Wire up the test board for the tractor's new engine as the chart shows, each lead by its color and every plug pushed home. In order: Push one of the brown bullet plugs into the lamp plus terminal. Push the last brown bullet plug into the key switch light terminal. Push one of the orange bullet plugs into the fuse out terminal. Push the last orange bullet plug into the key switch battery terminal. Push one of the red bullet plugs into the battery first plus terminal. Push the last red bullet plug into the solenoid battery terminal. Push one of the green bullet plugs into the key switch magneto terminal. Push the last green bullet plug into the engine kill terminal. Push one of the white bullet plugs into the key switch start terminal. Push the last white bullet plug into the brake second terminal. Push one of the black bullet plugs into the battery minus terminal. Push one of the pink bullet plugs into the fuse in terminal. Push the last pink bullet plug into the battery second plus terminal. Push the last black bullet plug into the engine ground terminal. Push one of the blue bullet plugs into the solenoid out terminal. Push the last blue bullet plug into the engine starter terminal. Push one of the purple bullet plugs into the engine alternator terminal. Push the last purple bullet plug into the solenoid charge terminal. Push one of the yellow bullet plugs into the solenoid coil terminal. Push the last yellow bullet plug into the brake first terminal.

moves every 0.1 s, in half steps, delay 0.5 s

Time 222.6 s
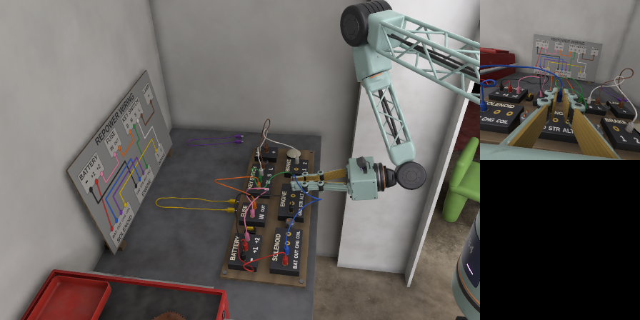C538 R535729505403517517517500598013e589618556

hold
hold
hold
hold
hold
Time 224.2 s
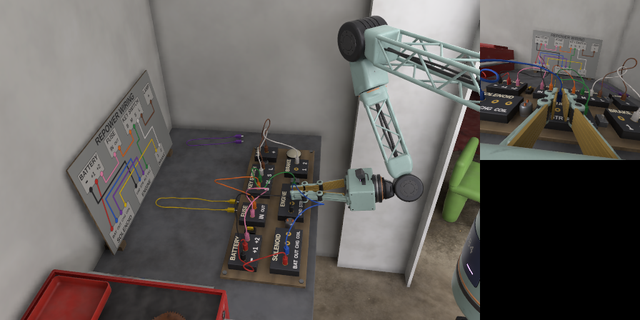C538 R535739505403517518518500598013e587630555

hold
hold
hold
hold
R500510500
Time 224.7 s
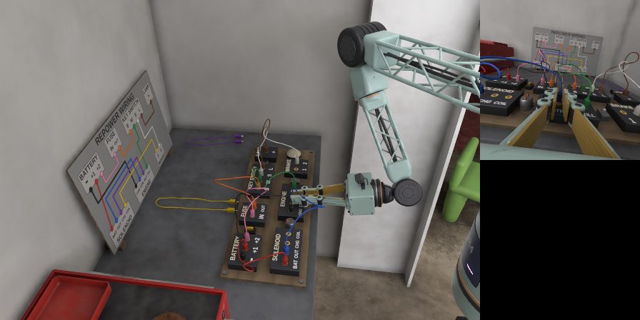C538 R536743505403517518518500598013e588634555

R500516500
R498518500500500496500
R498518500
R498512500497500494500
hold
R498510500
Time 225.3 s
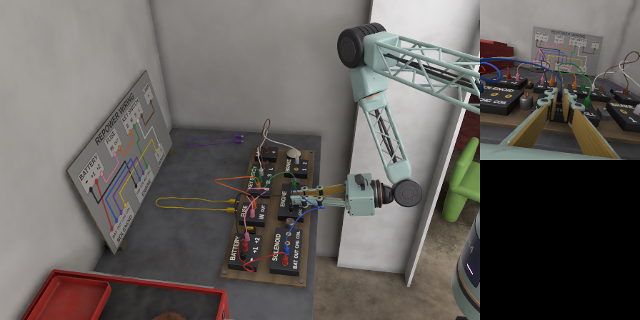C538 R536744505403517518518500598013e588635555

R498506500500500496500
hold
hold
R500500500500500500500
hold
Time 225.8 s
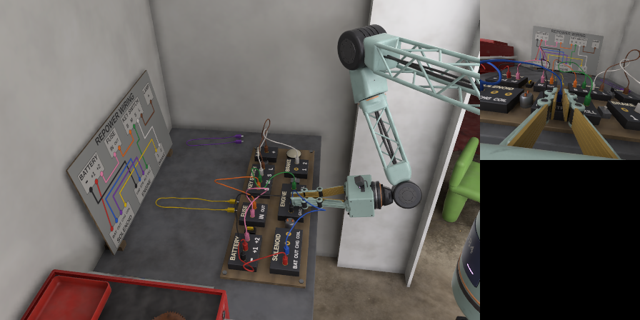C538 R536745505403517518518500598013e588636555

hold
hold
R500500500500500500510
hold
hold
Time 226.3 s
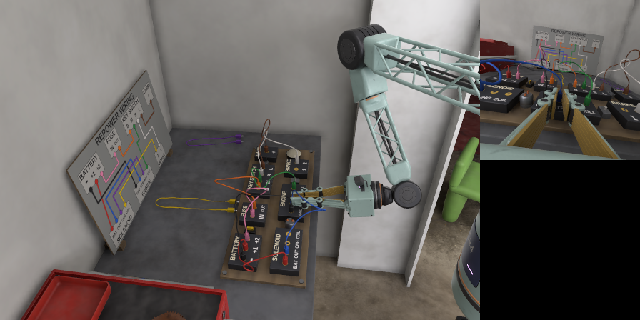C538 R536745505403517518518500598013e588636555

hold
R502500500
R522494495498500498500
R549486490
R567456488500500498500
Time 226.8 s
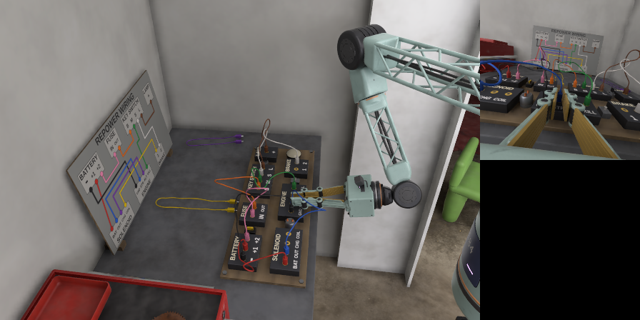C538 R536745505403517518518500598018e588636555

R567424488500498498500
R545410492501494494500
R518414498503490490500
R498420500505488487506
R495428509508488487500
